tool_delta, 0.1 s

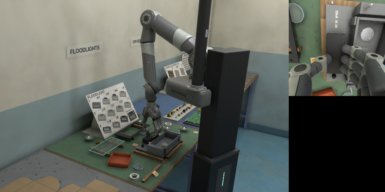R 73 744 1590, 5 100 -3, 86 -6 -50, 23, tips 0 -26 176, 30 21 179, 0 21 179, -30 21 179. Base. Camera 830, 1 31 95, 100 -4 0

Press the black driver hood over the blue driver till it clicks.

R500502504506500500485t500514495i500493497m500492497r500492497 B500500500
